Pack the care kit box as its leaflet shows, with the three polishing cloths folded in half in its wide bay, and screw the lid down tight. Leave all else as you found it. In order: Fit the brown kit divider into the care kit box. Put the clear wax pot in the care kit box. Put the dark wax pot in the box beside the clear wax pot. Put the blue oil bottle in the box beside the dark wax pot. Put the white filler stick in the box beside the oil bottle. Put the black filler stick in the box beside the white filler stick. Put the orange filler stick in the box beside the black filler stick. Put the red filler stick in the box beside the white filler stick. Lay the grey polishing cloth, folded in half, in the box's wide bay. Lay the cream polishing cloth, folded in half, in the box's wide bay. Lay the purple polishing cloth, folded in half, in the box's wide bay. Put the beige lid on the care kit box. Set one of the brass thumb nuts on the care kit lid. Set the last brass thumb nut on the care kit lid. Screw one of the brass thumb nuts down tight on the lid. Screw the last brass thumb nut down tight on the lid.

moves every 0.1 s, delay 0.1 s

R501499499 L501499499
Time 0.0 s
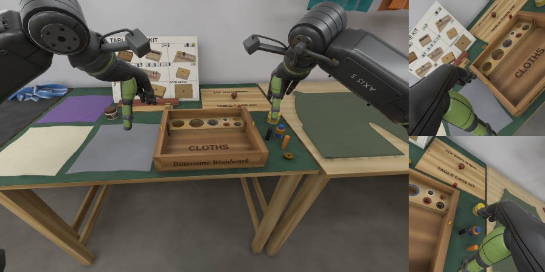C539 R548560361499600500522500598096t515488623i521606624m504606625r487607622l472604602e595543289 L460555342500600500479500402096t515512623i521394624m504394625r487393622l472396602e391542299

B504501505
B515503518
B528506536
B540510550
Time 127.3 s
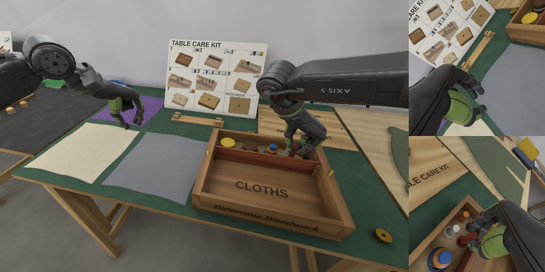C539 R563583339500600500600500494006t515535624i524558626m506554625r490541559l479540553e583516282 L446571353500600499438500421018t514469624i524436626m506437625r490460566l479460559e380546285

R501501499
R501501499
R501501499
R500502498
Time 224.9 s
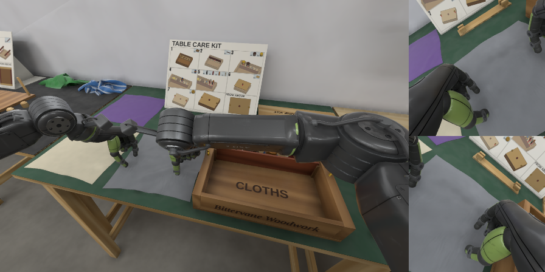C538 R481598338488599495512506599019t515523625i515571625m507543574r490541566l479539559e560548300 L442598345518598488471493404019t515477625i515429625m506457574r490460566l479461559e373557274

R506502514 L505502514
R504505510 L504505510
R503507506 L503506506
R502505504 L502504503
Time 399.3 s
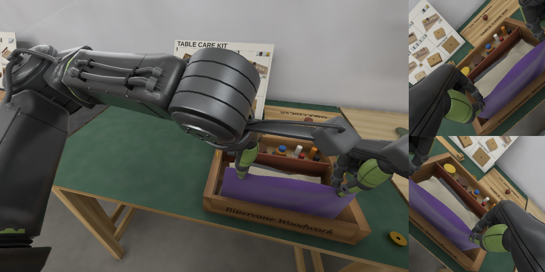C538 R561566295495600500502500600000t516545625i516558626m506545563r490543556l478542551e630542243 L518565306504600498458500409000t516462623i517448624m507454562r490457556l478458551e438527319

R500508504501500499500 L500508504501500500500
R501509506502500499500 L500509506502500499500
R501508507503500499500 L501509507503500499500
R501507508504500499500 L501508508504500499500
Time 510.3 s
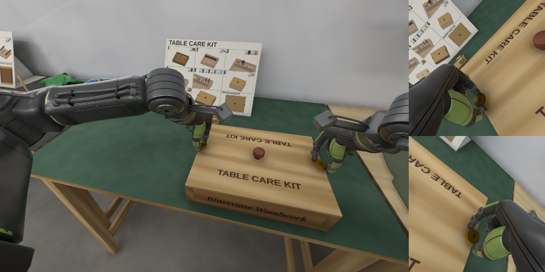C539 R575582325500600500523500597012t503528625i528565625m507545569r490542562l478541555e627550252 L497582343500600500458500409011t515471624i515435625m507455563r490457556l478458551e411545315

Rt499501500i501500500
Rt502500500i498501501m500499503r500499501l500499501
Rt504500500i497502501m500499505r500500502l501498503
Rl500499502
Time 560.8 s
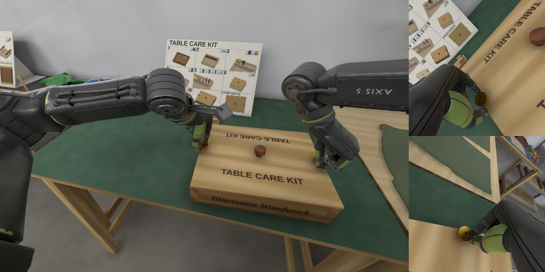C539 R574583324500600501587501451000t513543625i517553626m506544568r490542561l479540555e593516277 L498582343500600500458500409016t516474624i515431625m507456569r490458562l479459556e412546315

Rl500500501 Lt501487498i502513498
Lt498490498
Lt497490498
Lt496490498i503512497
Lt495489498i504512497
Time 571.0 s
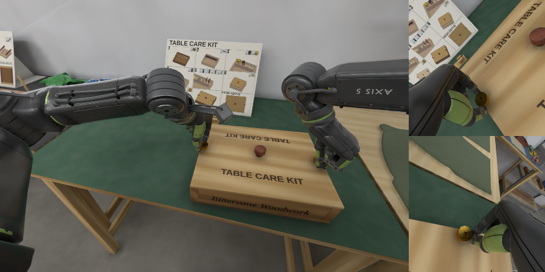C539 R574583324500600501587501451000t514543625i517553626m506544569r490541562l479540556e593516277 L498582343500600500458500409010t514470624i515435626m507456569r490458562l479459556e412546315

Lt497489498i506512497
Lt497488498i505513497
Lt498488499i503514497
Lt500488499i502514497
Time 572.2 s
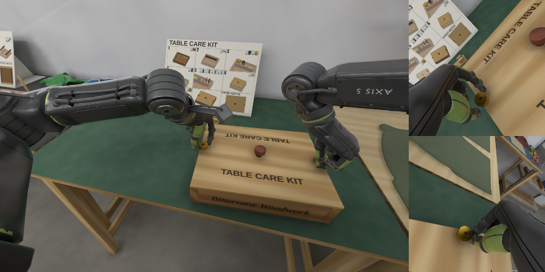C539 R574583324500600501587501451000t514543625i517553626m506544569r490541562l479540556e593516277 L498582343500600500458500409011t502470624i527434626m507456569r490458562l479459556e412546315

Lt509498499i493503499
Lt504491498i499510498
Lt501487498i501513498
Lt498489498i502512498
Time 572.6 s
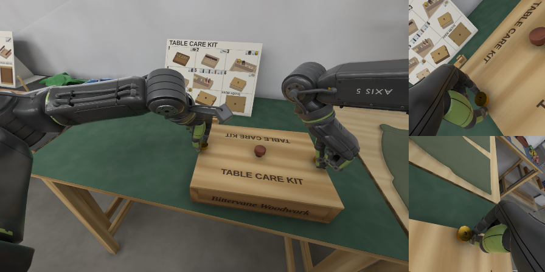C539 R574583324500600501587501451000t514543625i517553626m506544569r490541562l479540556e593516277 L498582343500600500458500409013t516472623i515433625m507456569r490458562l479459556e412546315

hold
Lt497489497i503511497
Lt497489498i505511497
Lt497489498i506512497
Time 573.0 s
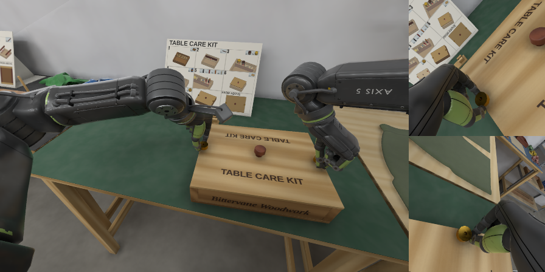C539 R574583324500600501587501451000t514543625i517553626m506544569r490541562l479540556e593516277 L497582343500600500458500409010t513470624i515435626m507456569r490458562l479459556e412546315

Lt497488498i506512497
Lt498488498i504514497
Lt499488499i502514497
Lt500489499i500514497
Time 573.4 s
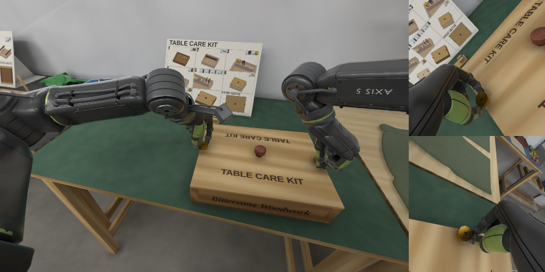C539 R574583324500600501587500451000t513543625i517553626m506544569r490541562l479540556e593516277 L497582343500600501458501409005t506465623i525436626m507456569r490458562l479459556e412546315

Lt496501500i503504499
Lt495504500i504501499
Lt495506500
Lt500507501i499497500
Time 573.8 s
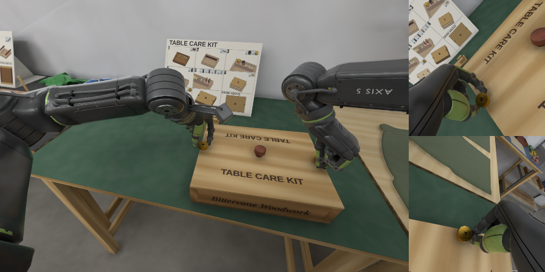C539 R574583324500600501587501451000t514543625i517553626m506544569r490541562l479540556e593516276 L498582343500600501458501409001t501463623i530438626m507456569r490458562l479459556e412546315

Lt507509501i492494500
Lt515508501i486493500
Lt516506500i485495500
Lt511500499i490501499
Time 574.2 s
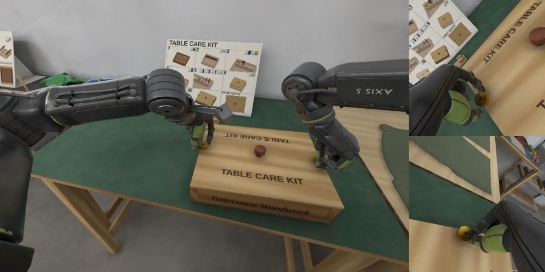C539 R574583324500600501587501451000t514543625i517553626m506544569r490541562l479540556e593516277 L498582343500600500458500409013t506472625i524432626m507456569r490458562l479459556e412546315

Lt505494499i497508499
Lt502488498i501513498
Lt498488498i502512498
hold
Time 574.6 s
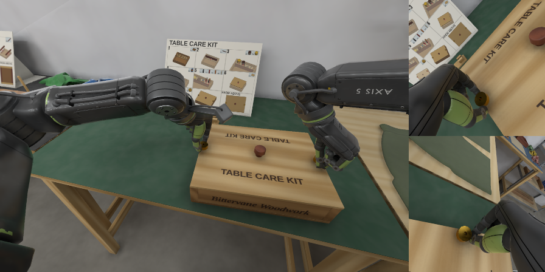C539 R574583324500600501587501451000t514543625i517553626m506544569r490541562l479540556e593516277 L498582343500600500458500409012t516471624i515434626m507456569r490458562l479459556e412546315

Lt497489497i502511497
Lt497489497i504511497
Lt497489498i505512497
Lt497488498i506512497
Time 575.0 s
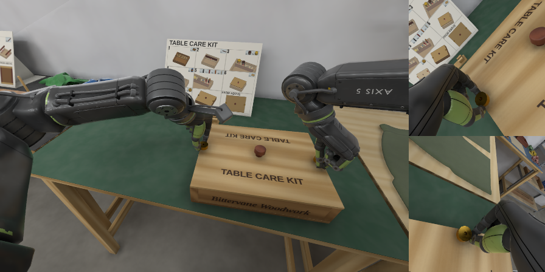C539 R574583324500600501587500451000t514543625i517553626m506544569r490541562l479540556e593516277 L497582343500600500458500409009t512469624i516435626m507456569r490458562l479459556e412546315

Lt497488498i504513497
Lt498488498i503514496
Lt500489499i501515497
Lt496500501i504505500
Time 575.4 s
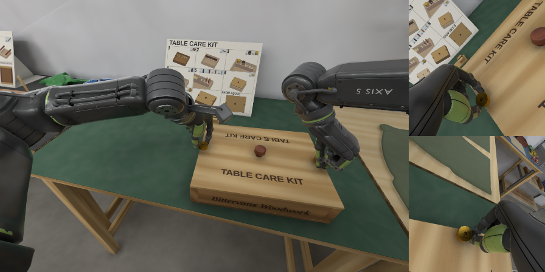C539 R574583324500600501587500451000t513543625i517553626m506544569r490541562l479540556e593516277 L497582343500600501458501409003t505464623i525436626m507456569r490458562l479459556e412546315

R501505498 Lt496503501i504503500
Lt495505500i504501499
Lt498505500i501499499
Lt504508500i495495499
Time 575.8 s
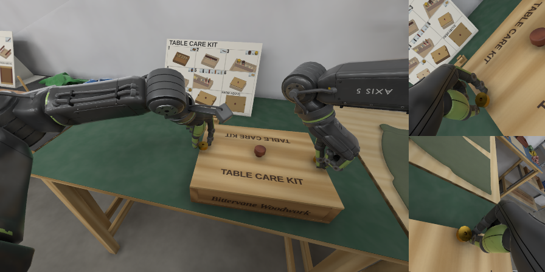C539 R574583324500600501587501451000t513543625i517553626m506544569r490541562l479540556e593516276 L498582343500600501458501409003t500465624i531438627m507456569r490458562l479459556e412546315

R501506498 Lt512509500i488493499
Lt516508500i484494500
Lt513503500i488498500
Lt507496499i494505499
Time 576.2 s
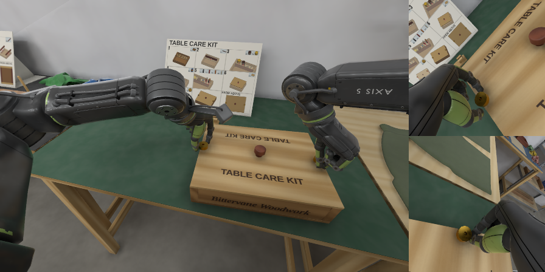C539 R574583324500600501587501451000t514543625i517553626m506544569r490541562l479540556e593516277 L498582343500600500458500409015t509474624i521431626m507456569r490458562l479459556e412546315

Lt503490498i500511498
Lt501487498i501513498
Lt498489498
Li502511498
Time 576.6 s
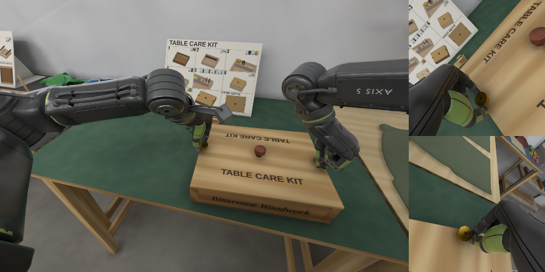C539 R574583324500600501587501451000t513543625i517553626m506544569r490541562l479540556e593516277 L498582343500600500458500409011t516471624i515434625m507456569r490458562l479459556e412546315

Lt497489497i504511497
Lt497489498i505512497
Lt496488498i505512497
Lt497488498i505513497
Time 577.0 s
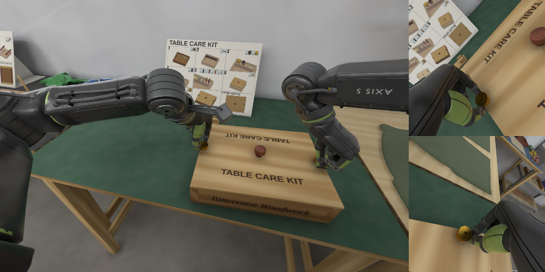C539 R574583324500600501587501451000t513543625i517553626m506544569r490541562l479540556e593516277 L497582343500600501458501409009t511469624i518435626m507456569r490458562l479459556e412546315

Lt498488498i504514497
Lt499488499
Li500514497
Lt496501500i503504499
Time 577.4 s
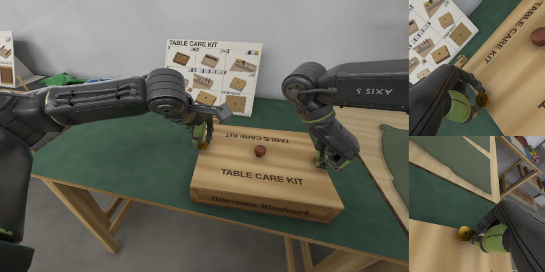C539 R574583324500600501587501451000t513543625i517553626m506544569r490541562l479540556e593516276 L498582343500600501458501409002t504463624i526437626m507456569r490458562l479459556e412546315

Lt495505500i505501499
Lt495506500i503500499
Lt501508500i498497499
Lt509509500i490494499
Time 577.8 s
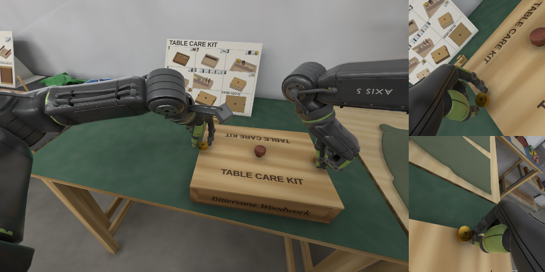C539 R574583324500600501587501451000t513543625i517553626m506544569r490541562l479540556e593516276 L498582343500600500458501409004t499465624i532437626m507456569r490458562l479459556e412546315

Lt516509500i485493500
Lt515506500i486495500
Lt510499500i492502500
Lt504492499i498509499
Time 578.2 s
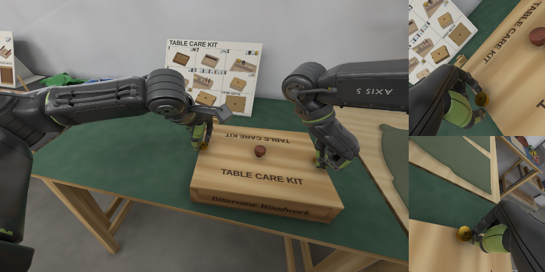C539 R574583324500600501587501451000t513543625i517553626m506544569r490541562l479540556e593516277 L498582343500600500458500409017t512475624i518430626m507456569r490458562l479459556e412546315

Lt501487498i501513498
Lt498489498i502512498
hold
Lt497490497
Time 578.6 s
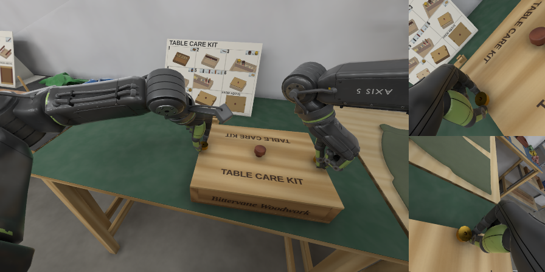C539 R574583324500600501587501451000t513543625i517553626m506544569r490541562l479540556e593516277 L498582343500600500458500409011t516471624i515434626m507456569r490458562l479459556e412546315

Lt497489498i503511497
Lt497489498i505512497
Lt497488498i506513497
Lt497488498i505513497
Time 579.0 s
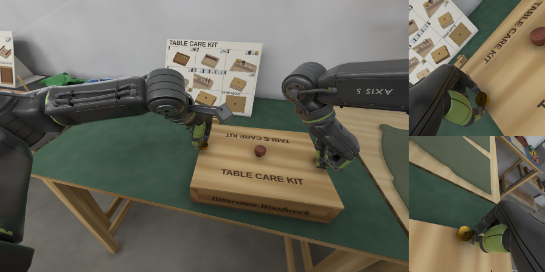C539 R574583324500600501587501451000t513543625i517553626m506544569r490541562l479540556e593516277 L497582343500600501458501409008t510468624i518435626m507456569r490458562l479459556e412546315

Lt498488498i503514496
Lt500488499i501515497
Lt496500500i503505499
Lt495503500i504502499
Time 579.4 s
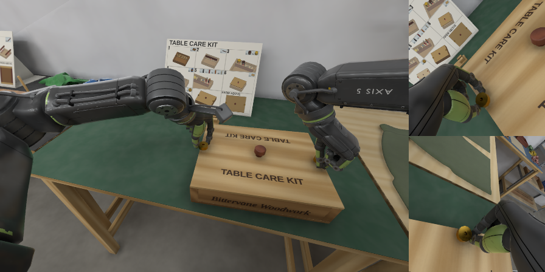C539 R574583324500600501587501451000t513543625i517553626m506544569r490541562l479540556e593516276 L498582343500600501458501409001t503462623i527437626m507456569r490458562l479459556e412546315

Lt495505500i504500499
Lt498507500i500498499
Lt506509501i494495500
Lt513509501i486493500
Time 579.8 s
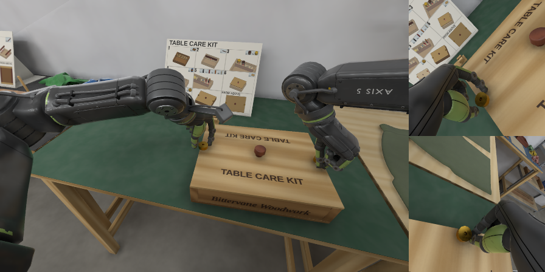C539 R574583324500600501587501451000t513543625i517553626m506544569r490541562l479540556e593516277 L498582343500600500458500409005t498466623i532437626m507456569r490458562l479459556e412546315

Lt517507500i485495500
Lt512501500i489499500
Lt507495499i496506499
Lt502489498i500512498
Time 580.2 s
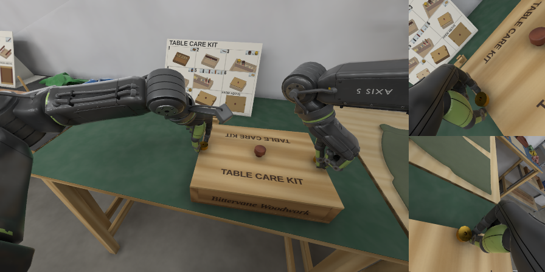C539 R574583324500600501587501451000t513543625i517553626m506544569r490541562l479540556e593516277 L498582343500600500458500409017t515475624i516430626m507456569r490458562l479459556e412546315

Lt500487498i501513498
Lt498489498
Lt497490497i502511497
Lt497489497i504511497
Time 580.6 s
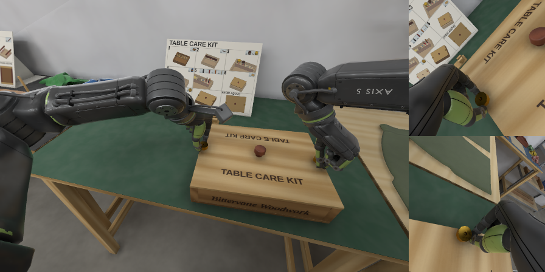C539 R574583324500600501587501451000t513543625i517553626m506544569r490541562l479540556e593516277 L498582343500600500458500409010t515470624i515434626m507456569r490458562l479459556e412546315

Lt497489498i505512497
Lt497488498i506512497
Lt497488498i505513497
Lt498488498i504514497
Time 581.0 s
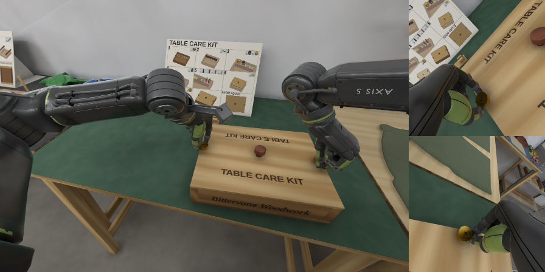C539 R574583324500600501587501451000t513543625i517553626m506544569r490541562l479540556e593516277 L497582343500600501458501409007t508467624i521435626m507456569r490458562l479459556e412546315

Lt499488499i502515497
hold
Lt496502500i503503499
Lt495505500i504500499
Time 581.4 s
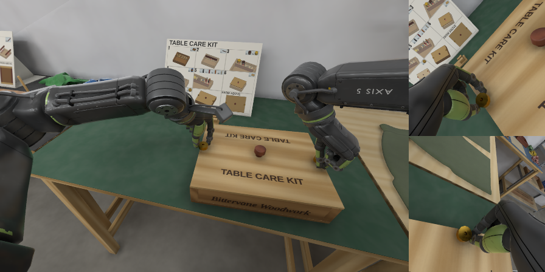C539 R574583324500600501587501451000t513543625i517553626m506544569r490541562l479540556e593516276 L498582343500600501458501409000t502461624i529438627m507456569r490458562l479459556e412546315

Lt496507500i502499499
Lt502508500i497496499
Lt510509500i489493499
Lt516508500i484494500
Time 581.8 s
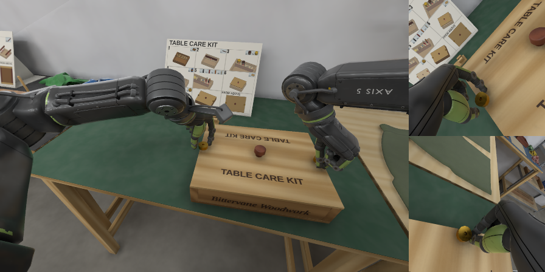C539 R574583324500600501587501451000t513543625i517553626m506544569r490541562l479540556e593516277 L498582343500600500458500409008t500469624i530435626m507456569r490458562l479459556e412546315

Lt514504500i487497500
Lt509498500i493504500
Lt504491499i499510499
Lt501487498i501513498
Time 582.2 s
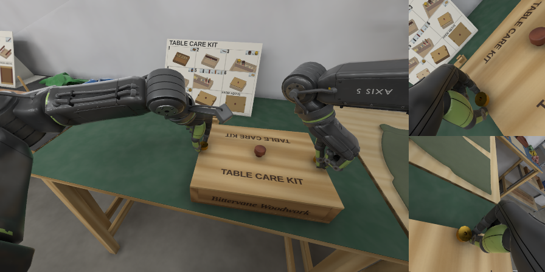C539 R574583324500600501587501451000t513543625i517553626m506544569r490541562l479540556e593516277 L498582343500600500458500409014t516473624i515432626m507456569r490458562l479459556e412546315

Lt498489498i502512498
Li502511497
Lt497489497i503511497
Lt496489498i504512497
L501500499t496488498i505512497
